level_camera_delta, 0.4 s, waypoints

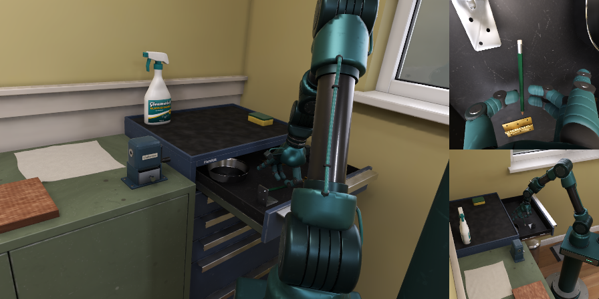R 237 482 959, -8 99 14, -50 -16 85, 14, tips 0 -18 129, 35 92 138, 12 14 131, -12 14 131, -35 87 140. Camera 1357, 3 37 93, 100 -9 0

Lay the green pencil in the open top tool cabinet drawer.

R507417492513500508535t500481504i500506495m500519502r500519502l500515490
